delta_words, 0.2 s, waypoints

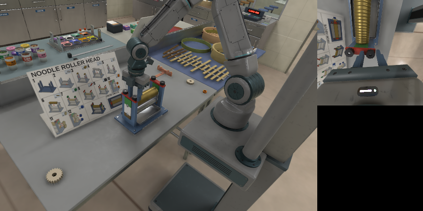R -43 524 694, 0 100 0, 85 0 -53, 36. Base. Camera 717, 8 63 77, 99 -12 0

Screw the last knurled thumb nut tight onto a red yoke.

R right 0 ccw 25 B500500500
